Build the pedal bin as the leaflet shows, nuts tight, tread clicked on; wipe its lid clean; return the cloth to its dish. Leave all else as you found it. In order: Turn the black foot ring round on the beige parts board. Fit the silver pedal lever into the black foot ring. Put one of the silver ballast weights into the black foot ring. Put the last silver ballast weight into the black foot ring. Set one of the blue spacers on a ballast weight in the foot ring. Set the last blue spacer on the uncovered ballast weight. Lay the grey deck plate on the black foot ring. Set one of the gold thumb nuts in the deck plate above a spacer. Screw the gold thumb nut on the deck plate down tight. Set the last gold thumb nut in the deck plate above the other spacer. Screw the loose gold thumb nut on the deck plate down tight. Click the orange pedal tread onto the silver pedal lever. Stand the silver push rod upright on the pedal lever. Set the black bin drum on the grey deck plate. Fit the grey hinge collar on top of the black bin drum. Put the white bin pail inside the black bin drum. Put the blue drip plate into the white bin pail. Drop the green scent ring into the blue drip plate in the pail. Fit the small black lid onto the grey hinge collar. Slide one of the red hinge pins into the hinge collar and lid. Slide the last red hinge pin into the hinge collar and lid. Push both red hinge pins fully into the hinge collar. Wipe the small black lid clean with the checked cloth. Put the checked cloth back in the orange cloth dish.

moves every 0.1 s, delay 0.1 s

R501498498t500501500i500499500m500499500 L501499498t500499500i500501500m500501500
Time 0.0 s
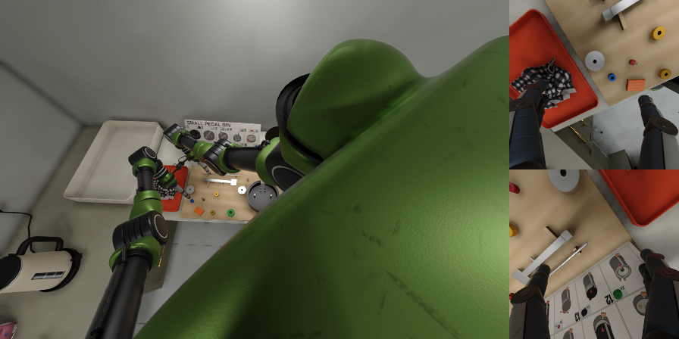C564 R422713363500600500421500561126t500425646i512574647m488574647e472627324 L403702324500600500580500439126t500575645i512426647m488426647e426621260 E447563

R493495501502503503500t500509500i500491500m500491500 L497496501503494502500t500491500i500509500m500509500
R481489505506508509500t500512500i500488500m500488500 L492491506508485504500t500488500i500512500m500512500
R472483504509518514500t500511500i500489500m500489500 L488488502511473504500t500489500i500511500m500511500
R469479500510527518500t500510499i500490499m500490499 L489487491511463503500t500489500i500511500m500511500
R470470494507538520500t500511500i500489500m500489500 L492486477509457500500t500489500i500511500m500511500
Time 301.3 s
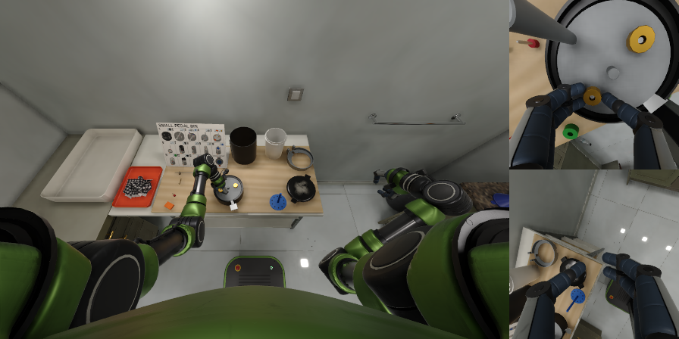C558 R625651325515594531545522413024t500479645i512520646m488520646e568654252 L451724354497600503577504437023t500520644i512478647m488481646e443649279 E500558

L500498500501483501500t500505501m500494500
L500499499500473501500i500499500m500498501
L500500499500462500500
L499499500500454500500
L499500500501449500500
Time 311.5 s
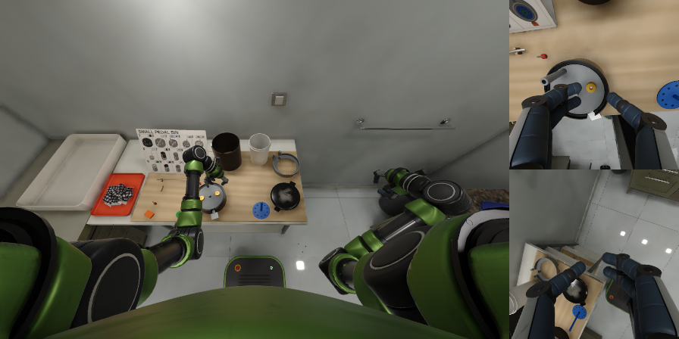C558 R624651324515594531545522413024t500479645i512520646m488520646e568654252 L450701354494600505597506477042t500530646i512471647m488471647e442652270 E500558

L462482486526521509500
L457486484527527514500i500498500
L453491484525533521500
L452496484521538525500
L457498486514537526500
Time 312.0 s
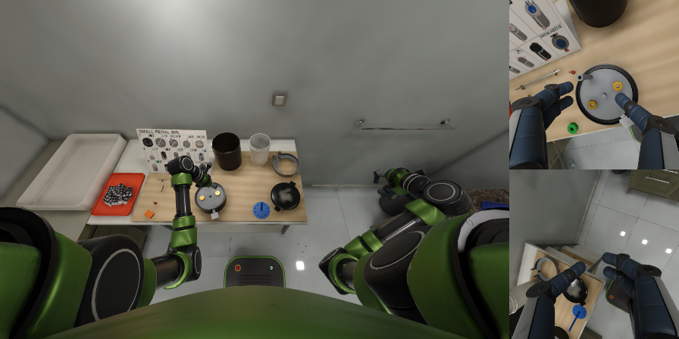C558 R625651325515594531545522413024t500479645i512520646m488520646e568655253 L436695351489592538585529456061t500540646i512462647m488462647e443655254 E500558

L464500488508534524500
L470500490504530522500
L472501491501528521500
L473500491499528520500
L473499492496529520500
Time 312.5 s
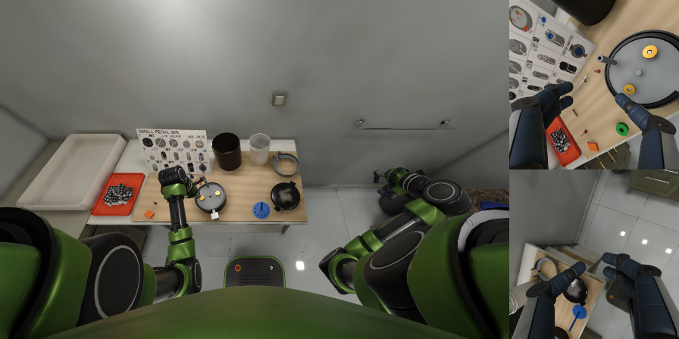C558 R625651325515594531545522413024t500479645i512520646m488520646e568654253 L421694347484581557544557431061t500540646i512462647m488462647e444656245 E500558

L473499492494529520500
L473499492492529519500
L473499492490528518500
L473499493488527516500
L473499493487526515500
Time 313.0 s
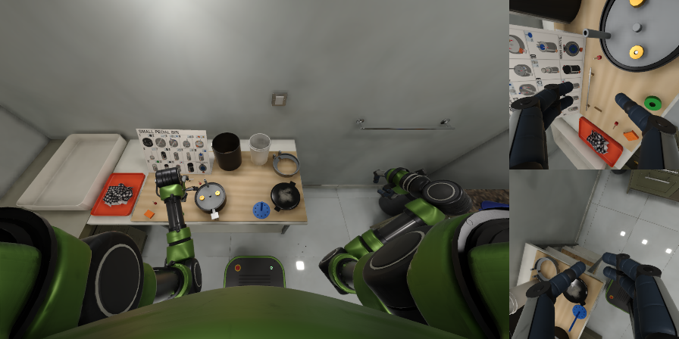C558 R625651325515594531545522413024t500479645i512520646m488520646e568655253 L411694344485581557499557418061t500540646i512462647m488462647e444656246 E500558

L472499492485526514500
L466499491480530514500
L458498490474533513500
L451499489470534509500
L447499489468532504500
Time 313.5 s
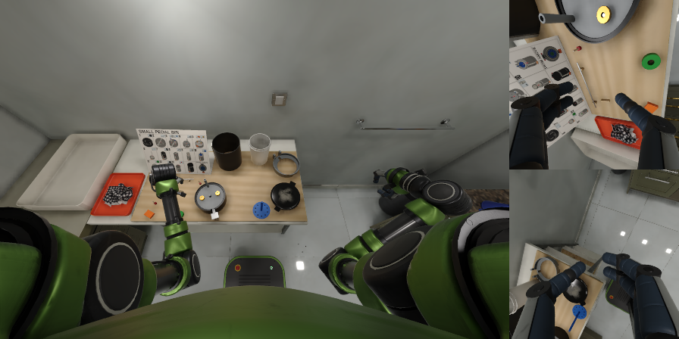C558 R625651325515594531545522413024t500479645i512520646m488520646e568655253 L399694341488590543457534417061t500540646i512462647m488462647e442655253 E500558

L446499488468528498500
L446499488470525494500
L448500487477528495500
L450503486486534497500
L455509486493539499500
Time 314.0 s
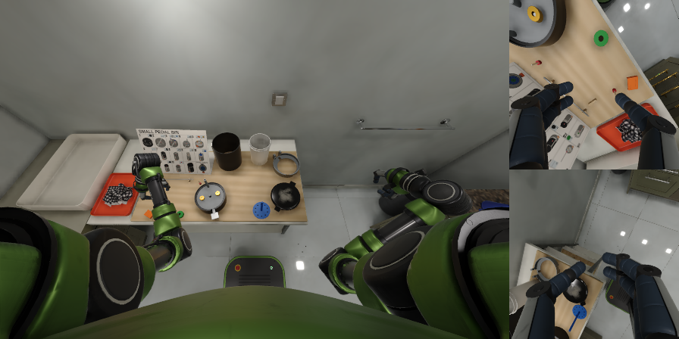C558 R625651325515594531545522413024t500479645i512520646m488520646e568654252 L378694336500600507426504433061t500540646i512462647m488462647e432651269 E500558

L459515487498542501500
L465522488500543501500
L469528490500543502500
L474534492501544502500
L478540494501543502500
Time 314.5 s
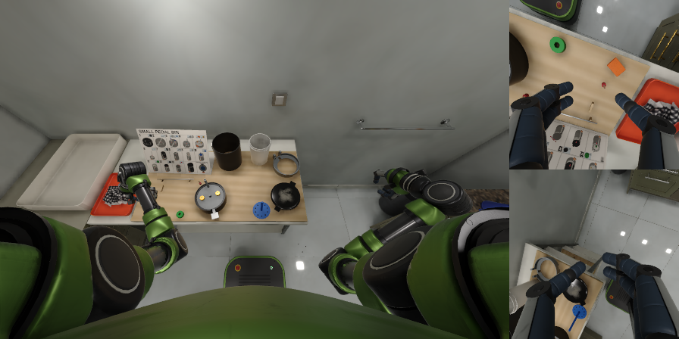C558 R625651325515594531545522413024t500479645i512520646m488520646e568655253 L362701332502600499402502481061t500540646i512462647m488462647e429652266 E500558

L482544495501542501500
L486543496502538501500
L490537496502531501500
L493528497502523501500
L496517498501515501500
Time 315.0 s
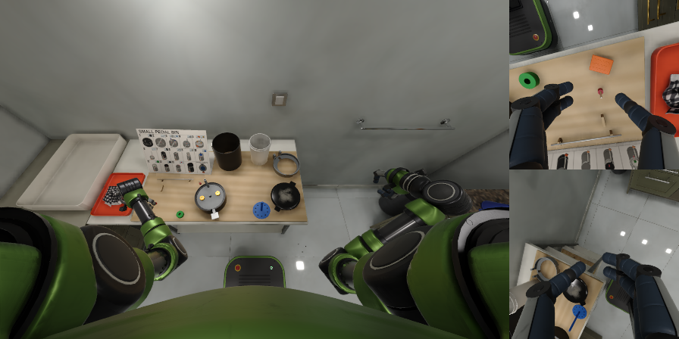C558 R625651325515594531545522413024t500479645i512520646m488520646e568654252 L355716330501600499406501535061t500540646i512462647m488462647e429653261 E500558

hold
hold
hold
L501499499501500500500
hold
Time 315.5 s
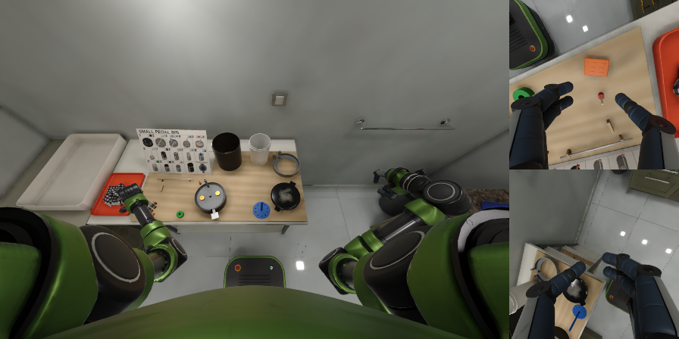C558 R625651325515594531545522413024t500479645i512520646m488520646e568654252 L354721329500600499412500547061t500540646i512462647m488462647e429653260 E500558

L500499499
hold
hold
L498504495
L495510491
L491519485
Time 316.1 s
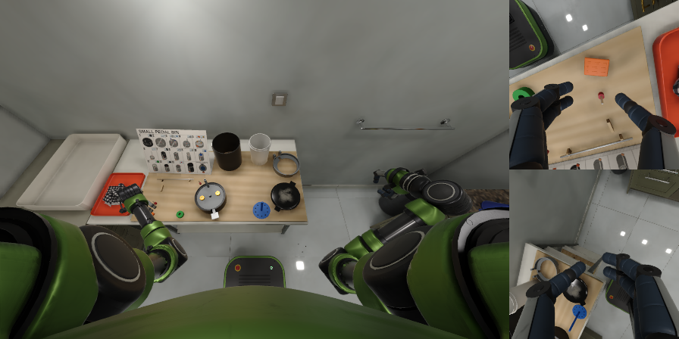C558 R625651325515594531545522413024t500479645i512520646m488520646e568654253 L354721329500600500412500547061t500540646i512462647m488462647e429653260 E500558

L489525482500499500500
L490529484
L493529488
L496526493
L499522496
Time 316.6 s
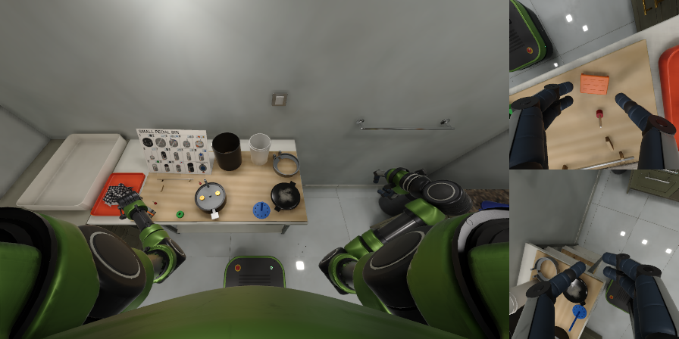C558 R625651325515594531545522413024t500479645i512520646m488520646e568654253 L350730324500600500411500546061t500540646i512462647m488462647e428653260 E500558

L500515497
hold
hold
L500500499
hold
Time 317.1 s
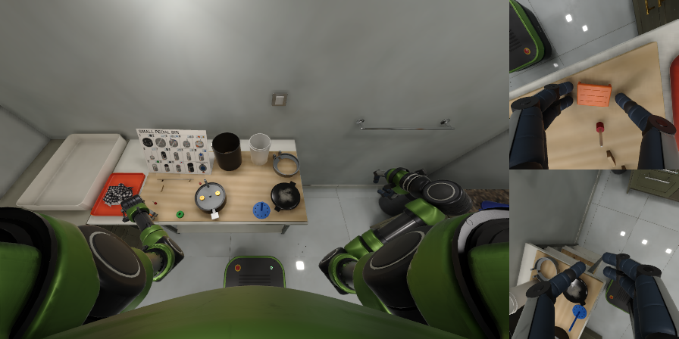C558 R625651325515594531545522413024t500479645i512520646m488520646e568654253 L350736323500600500411500546061t500540646i512462647m488462647e426652260 E500558

hold
Lt500495500i500505500m500505500
hold
Li500505500
Lt500495500i500505500m500505500
Lt500495500i500505500m500505500
Lt500494500i500505500m500505500
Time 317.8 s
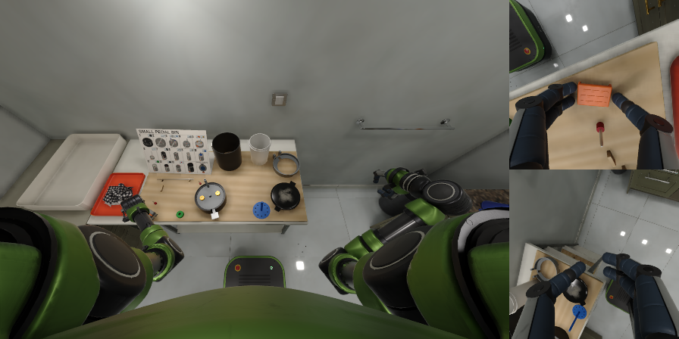C558 R625651325515594531545522413024t500479645i512520646m488520646e568655253 L350736323500600500411500546051t500535646i512468647m488465647e426652261 E500558

Lt500494500i500505500m500505500
Lt500499500i500501500m500506500
Lm500506500
Lt500498499m500501499
Lt500489497i500508498m500506498
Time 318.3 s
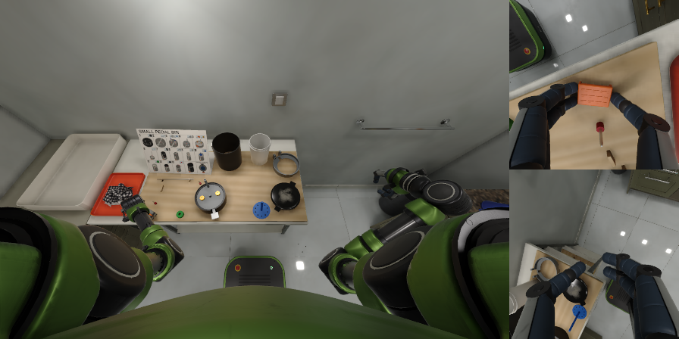C558 R625651325515594531545522413024t500479645i512520646m488520646e568654253 L350736323500600500411500546046t500532646i512469647m488469647e426652260 E500558

Lt500481495i500514497m500512497
Lt500476492i500519495m500517496
Lt500478493m500518496
Li500520495
hold
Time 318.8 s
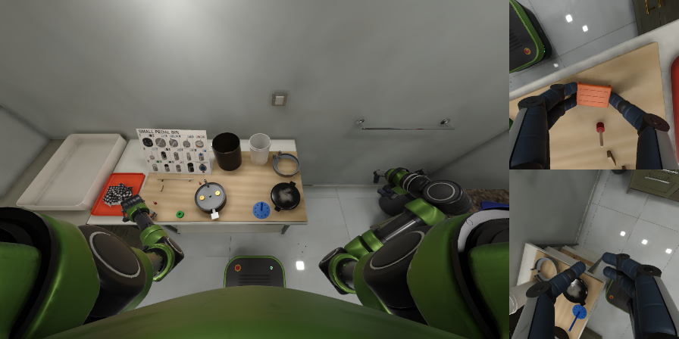C558 R625651325515594531545522413024t500479645i512520646m488520646e568654253 L350736323500600500411500546042t500529645i512470647m488469647e426652261 E500558

hold
L499493499
L500486499
L502475499500499500500
L505466499500498500500
L512457499500494500500
L519451498500491500500
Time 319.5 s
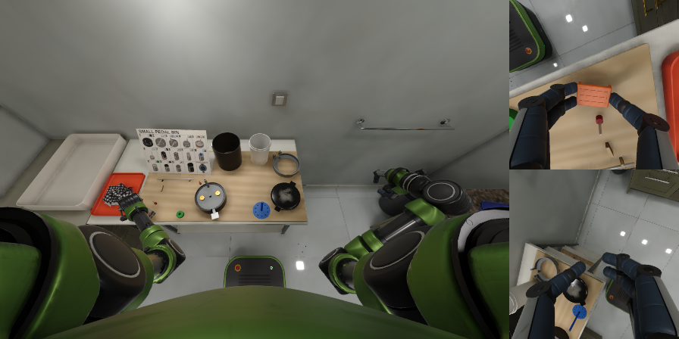C558 R625651325515594531545522413024t500479645i512520646m488520646e569654252 L350730323500600500411500545042t500529645i512470647m488469647e428653259 E500558

L529453498500488500500
L537459497500487500500
L547471497500486500500
L556482496500486500500
L567491496500485499500
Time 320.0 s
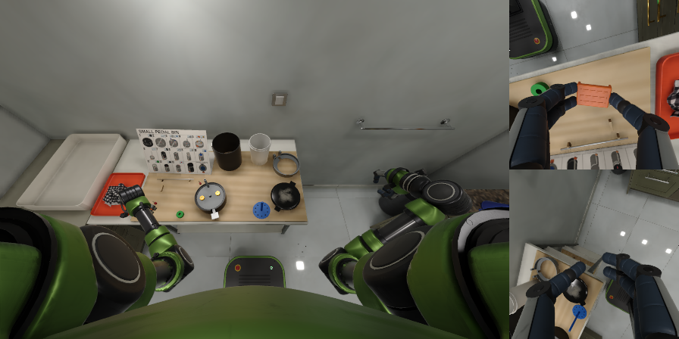C558 R625651325515594531545522413024t500479645i512520646m488520646e568654253 L361714323499600500405499532042t500529645i512470647m488469647e436655253 E500558

L577496495500483499500
L583499495500482499500
L587500495500482500500
L588500495500481500500
L589500495500481500500
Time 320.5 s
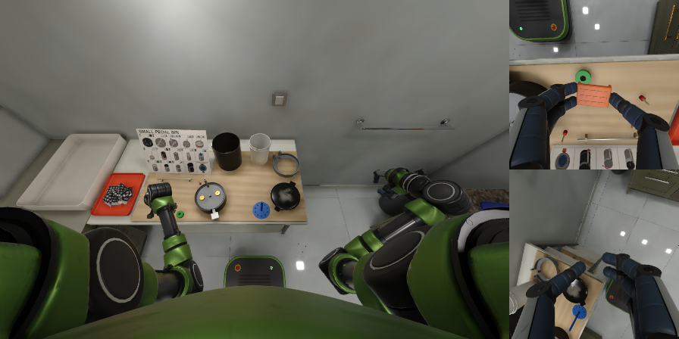C558 R625651325515594531545522413024t500479645i512520646m488520646e568655253 L390712322500600500400500510042t500529645i512470647m488469647e446656242 E500558

L589500495500481499500
L587501495500482499500
L581504495500483499500
L572508495500484499500
L559514496499486499500
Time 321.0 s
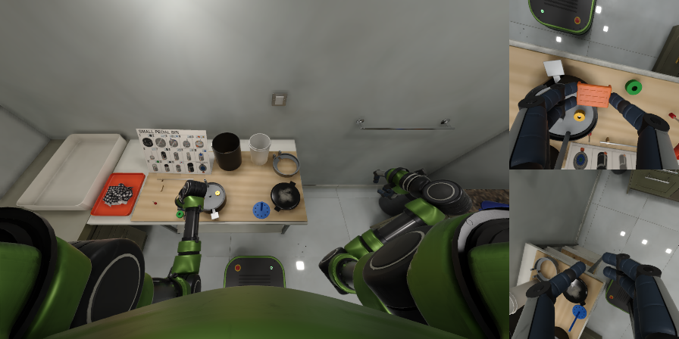C558 R625651325515594531545522413024t500479645i512520646m488520646e568654253 L425712321499600501401499485042t500529645i512470647m488469647e445656236 E500558

L547518497499489499500
L534518498499492499500
L523515498500494498500
L513510498
L506505498500498499500
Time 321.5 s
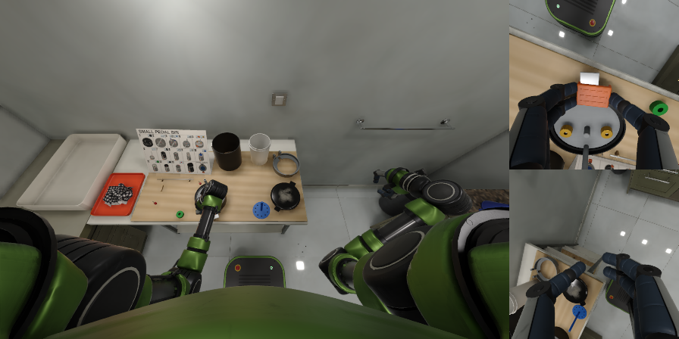C558 R625651325515594531545522413024t500479645i512520646m488520646e568654253 L443718320499600500404499470042t500529645i512470647m488469647e444656240 E500558

L502502499
hold
hold
hold
L499506500501499499500t500472490i500526492m500524493
L499513500501499498500t500471489i500528491m500526492
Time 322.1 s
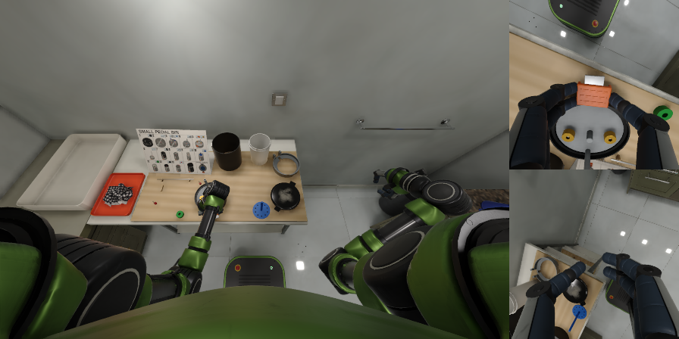C558 R625651325515594531545522413024t500479645i512520646m488520646e568655253 L445719319499600500405500469042t500529645i512470647m488469647e444656241 E500558

L499520500501498497500t500470488i500528490
L499523500
L499522500501498498500
L499518499
L499512498
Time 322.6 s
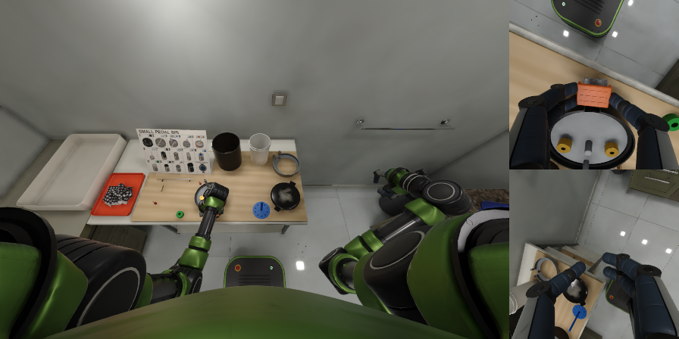C558 R625651325515594531545522413024t500479645i512520646m488520646e568655253 L445726320502600501406502467041t500529645i512470646m488470647e444656241 E500558

hold
hold
hold
hold
L500501499
L500503499501501501500
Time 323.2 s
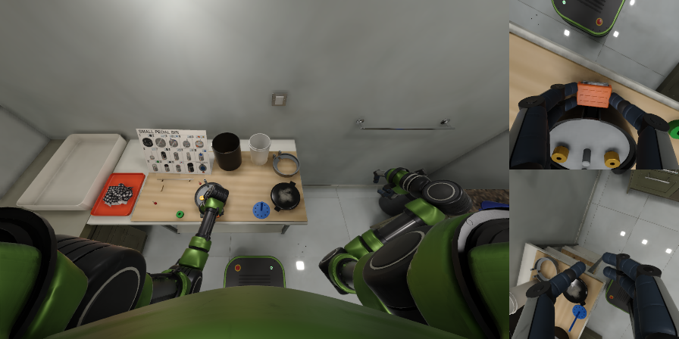C558 R625651325515594531545522413024t500479645i512520646m488520646e568655253 L445729320503600502406503466041t500529645i512470646m488470646e444656241 E500558

L500505499502501501500
L500507499503501501500
L500508498504500501500
L500508498507500502500
L500508497509500503500
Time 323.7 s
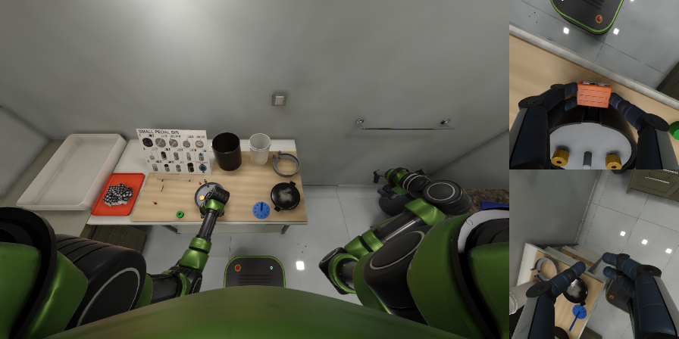C558 R625651325515594531545522413024t500479645i512520646m488520646e568655253 L445731320501600504406503467041t500529645i512470646m488470646e444656241 E500558

L500507497511500503500
L500506497509500503500
L499506498507500502500
L499506499
L499499499500500500500
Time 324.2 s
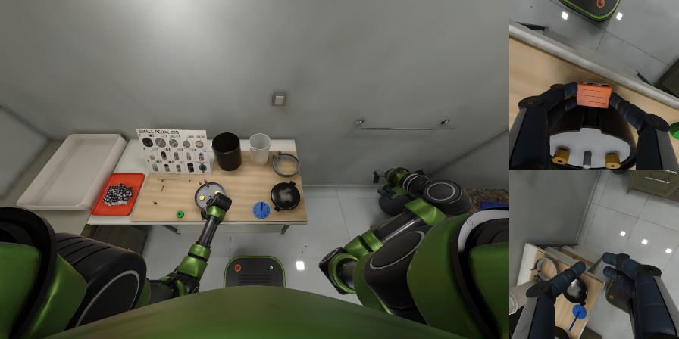C558 R625651325515594531545522413024t500479645i512520646m488520646e568655253 L445734320497599516406503467041t500528645i512470646m488470646e443655236 E500558

hold
L499499499499500499500
hold
hold
hold
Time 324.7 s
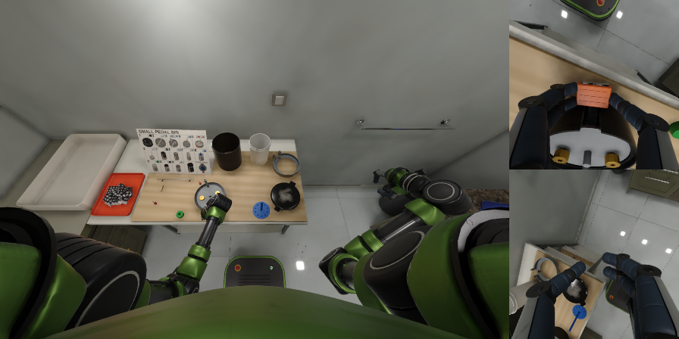C558 R625651325515594531545522413024t500479645i512520646m488520646e568654253 L445733319497599516406503467041t500528644i512470646m488470646e443655235 E500558

L500500499501500500500
L500501499t500471489m500526491
L500502499
L499503499501500500500
hold
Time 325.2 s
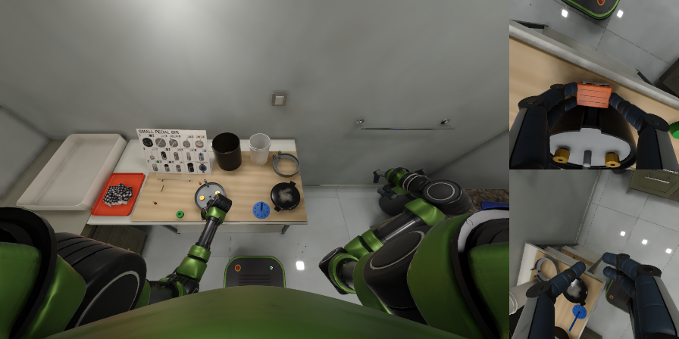C558 R625651325515594531545522413024t500479645i512520646m488520646e568654253 L445733319497599517406503467041t500528644i512470646m488470646e443655235 E500558

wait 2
L499501499
L500500499
hold
L499500498
L497499499
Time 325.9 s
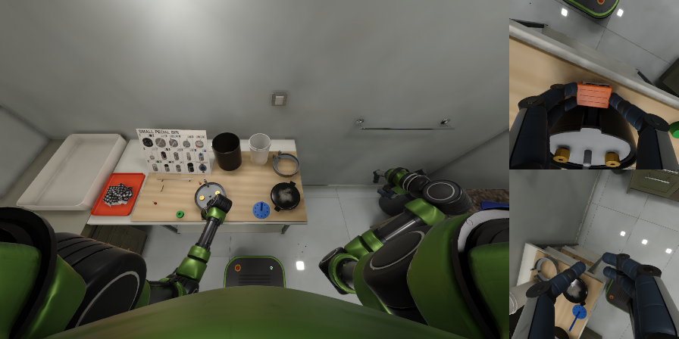C558 R625651325515594531545522413024t500479645i512520646m488520646e568654253 L445733319497598517406503467041t500528644i512470646m488470646e443655235 E500558

L498500499
L499501499
L500502499
hold
L499502499
hold
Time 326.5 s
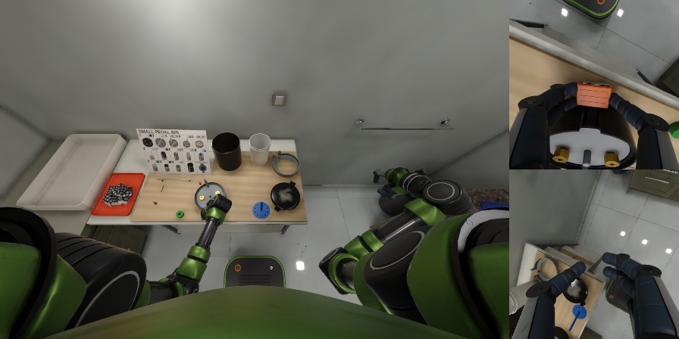C558 R625651325515594531545522413024t500479645i512520646m488520646e568655253 L445734319497598517406503467041t500528644i512470646m488470646e443655235 E500558

L499502500
L500501501
hold
L500500500
L501499500
L501500501
L501499500
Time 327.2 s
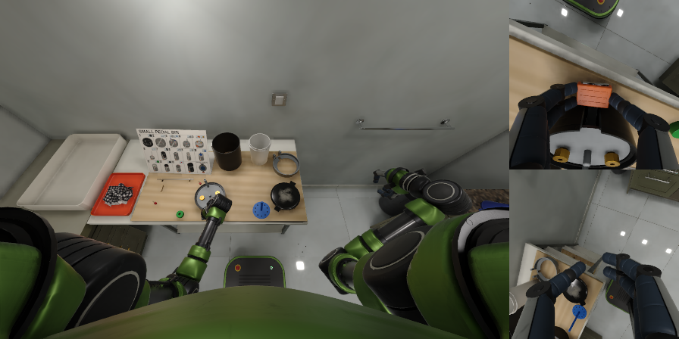C558 R625651325515594531545522413024t500479645i512520646m488520646e568655253 L445733320497599517406503467041t500528644i512470646m488470646e443655235 E500558

L501499499
L500500498
L500501498
L499502498
L499503498t500472490i500528490
hold
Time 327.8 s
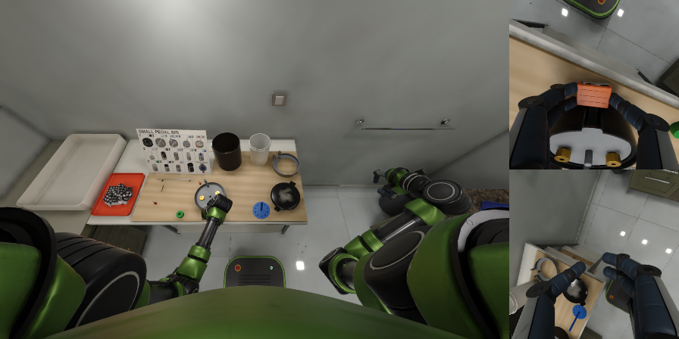C558 R625651325515594531545522413024t500479645i512520646m488520646e568654253 L445733320497598517406503467041t500528644i512470646m488470646e443655235 E500558

L499503498
hold
L499501497
L498501496
hold
L497500496
L497500497
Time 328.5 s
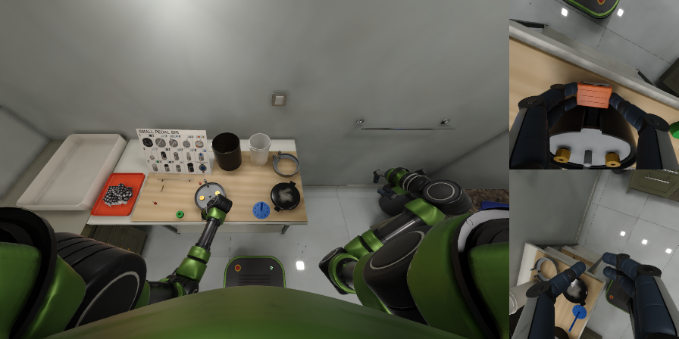C558 R624651325515594531545522413024t500479645i512520646m488520646e568654253 L445733319497598517406503467041t500528644i512470646m488470646e442655234 E500558

L497500497
L497499499
hold
L498501500
L499502500
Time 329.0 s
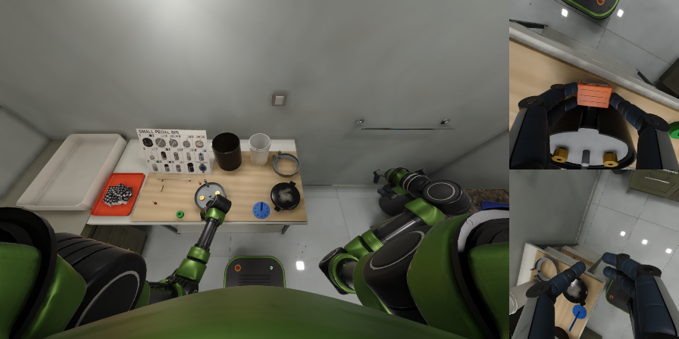C558 R625651325515594531545522413024t500479645i512520646m488520646e568654253 L444733319497599517406503467041t500529645i512471646m488470646e442655234 E500558

L499503500
L500503500
L499502499
L499502499
L499503498
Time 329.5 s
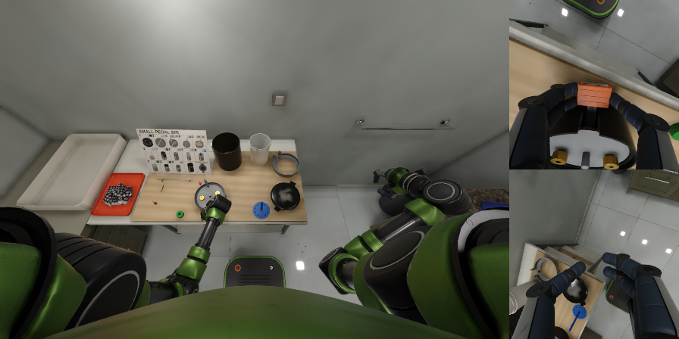C558 R625651325515594531545522413024t500479645i512520646m488520646e568654253 L444734319497598517406503467041t500529645i512471646m488470646e443655234 E500558

L499503498
L499504498
hold
L499505499500500499500
hold
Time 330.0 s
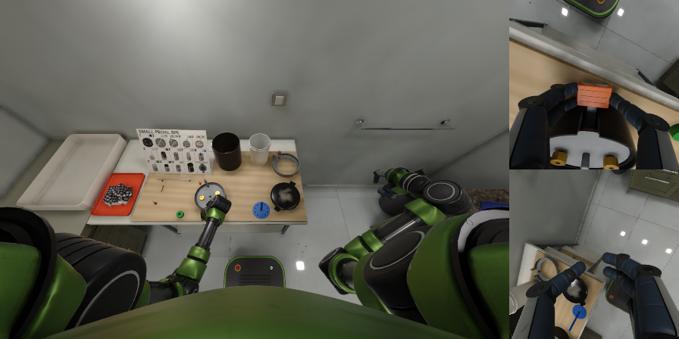C558 R624651325515594531545522413024t500479645i512520646m488520646e568655253 L444735319497598518406503467041t500529645i512471646m488470646e443655235 E500558

L499504498
L499502498
hold
L499500499500500500500
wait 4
L500497500496500498500
L500494501492500497500
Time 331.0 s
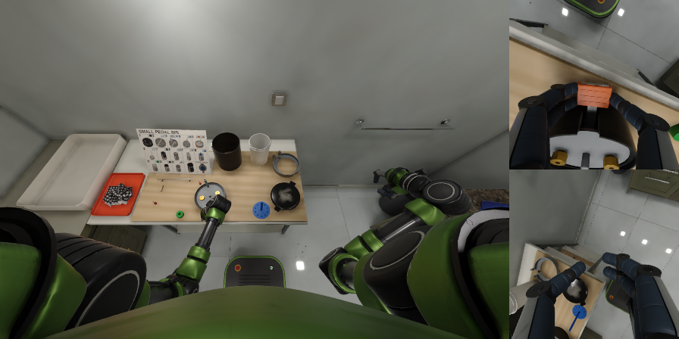C558 R624651325515594531545522413024t500479645i512520646m488520646e568654253 L444735319497598517406503467041t500529645i512471646m488470646e443655235 E500558

L500491502489500496500
L500490501488500496500
hold
hold
L500498499
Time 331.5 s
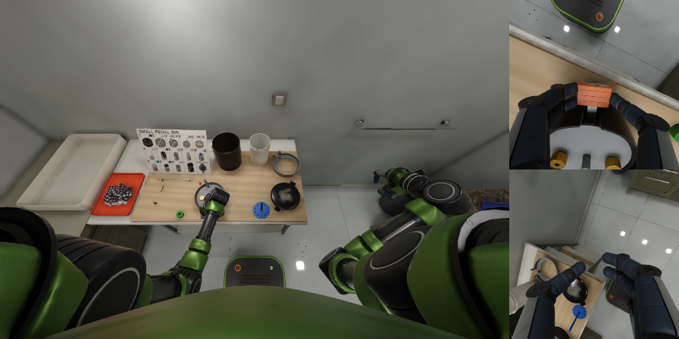C558 R625651325515594531545522413024t500479645i512520646m488520646e568654253 L444732319502600505406503467041t500529645i512471646m488470646e444656240 E500558

L500499500499500500500
hold
hold
hold
Lt500478493i500521493m500520494
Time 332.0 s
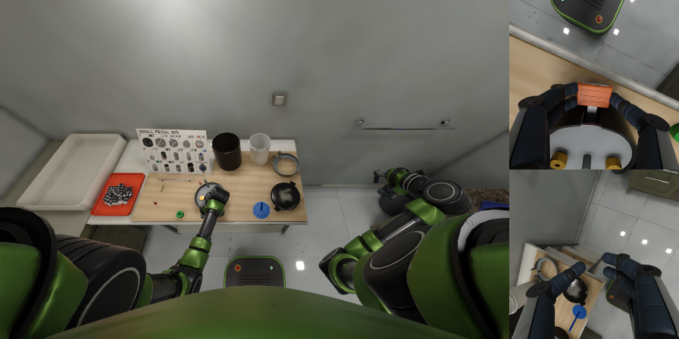C558 R625651325515594531545522413024t500479645i512520646m488520646e568655253 L445732320502600503406503467041t500529645i512471646m488470646e444656241 E500558

Lt500492499i500507499m500507499
Lt500501500i500499500m500499500
Lt500502500i500498500m500498500
Lt500503500i500497500m500497500
Lt500503500i500496500m500496500
Lt500506500i500495500m500495500
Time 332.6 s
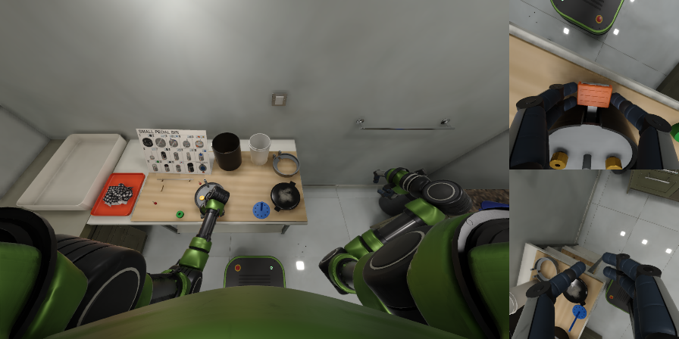C558 R625651325515594531545522413024t500479645i512520646m488520646e568654253 L445732320502600503406503467047t500532645i512468646m488468646e444656241 E500558

Lt500505500m500496500
hold
hold
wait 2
L499493499
L500486498
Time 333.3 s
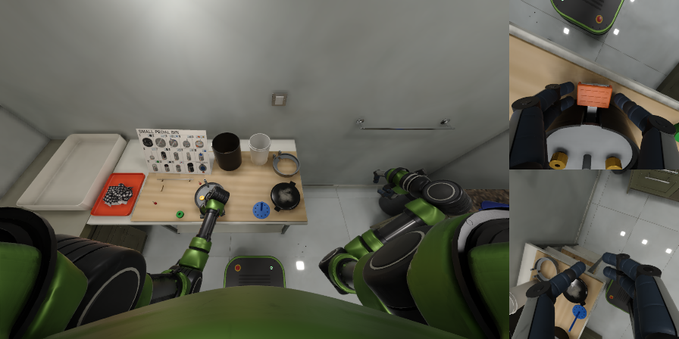C558 R625651325515594531545522413024t500479645i512520646m488520646e568655253 L445732320502600503406503467057t500538645i512464646m488463646e444656241 E500558

L500477497
L502473494
L506476488501500499500
L511482479502501498500
L518490467503501496500
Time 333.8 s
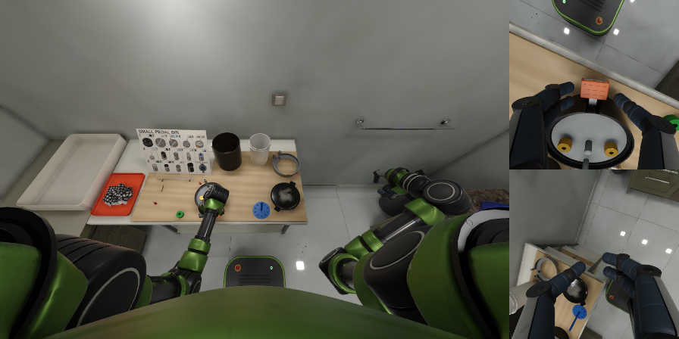C558 R625651325515594531545522413024t500479645i512520646m488520646e568654253 L445724319502600504406503467057t500538645i512464646m488463646e444656238 E500558

L524495456504502495500
L530498444504502494500
L535500435505502494500
L536500432505502493500
L535500435505502493500
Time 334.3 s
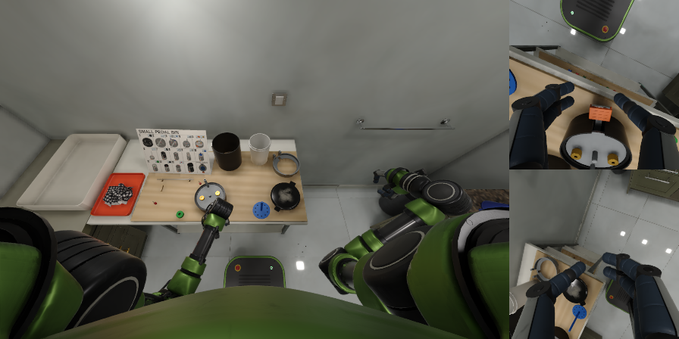C558 R625651325515594531545522413024t500479645i512520646m488520646e568655253 L455722302508599509405510469057t500538645i512464646m488463646e437653223 E500558

L530500443504502494500
L525500452503502494500
L519500463502502495500
L514500473
L509500483501501498500
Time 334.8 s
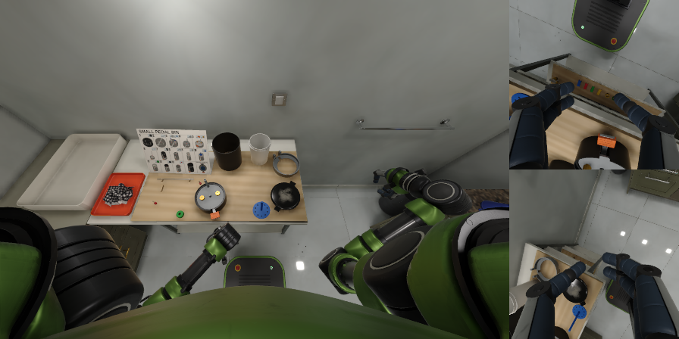C558 R625651325515594531545522413024t500479645i512520646m488520646e568655253 L468722281515598514406518473057t500538645i512464646m488463646e419647215 E500558

hold
hold
hold
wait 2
R499501499 L499501500
R499505499e500505500 L499505500e500505499
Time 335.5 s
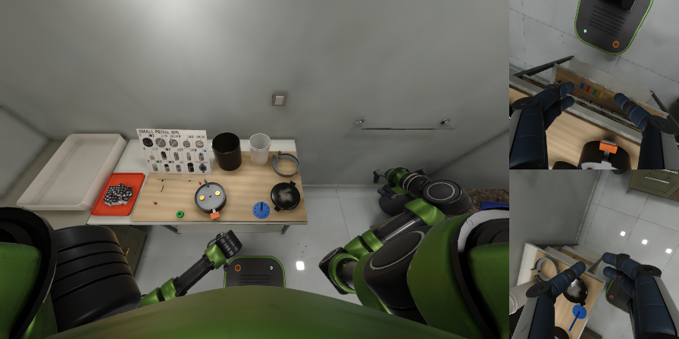C558 R625651325515594531545522413024t500479645i512520646m488520646e568654253 L470722277517597515406520473057t500538645i512464646m488463646e414646216 E500558

R499511499e500512500 L500512500e500512500
R500519499e501520500 L500519499e500520500
R500526499e499525500 L500526499e500525500
R500533499e497528498 L500533499e501528500
R499532499e498529498 L500533499e501529500
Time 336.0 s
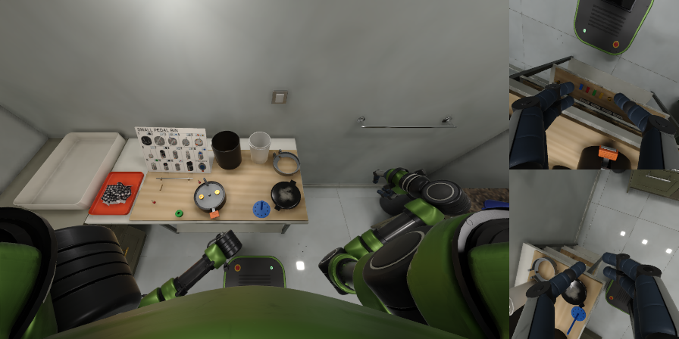C558 R625651325515594531545522413024t500479645i512520646m488520646e568655253 L470722277517597515406520473057t500538645i512464646m488463646e415646216 E500558

R499532499e498529499 L500532500e501529500
R500529499e499529500 L499530499e500529500
R500528499e500529500 L499528499e500529499
R500527499e501529501 L499528499e500529499
R499528500e501529501 L500528499e500529499
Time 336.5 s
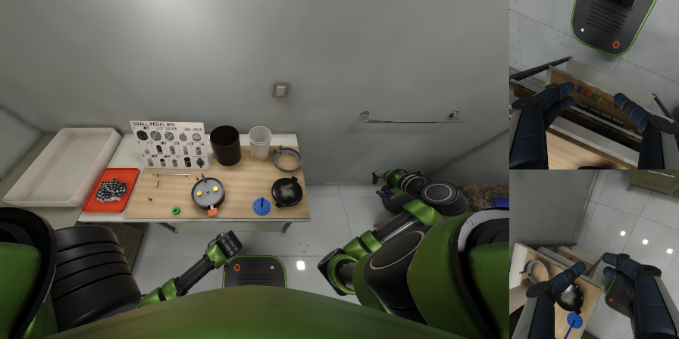C558 R625653325515594531545522413024t500479645i512520646m488520646e567655252 L470724277517597515406520473057t500538645i512464646m488463646e415647217 E500558

R499528500e500529500 L500529500e500529500
R499528500e500529500 L500529500e500529500
R500528499e500529500 L500528500e500529500
R500529499e500529500 L499529499e500529499
R500529499e500529500 L499529499e500529499
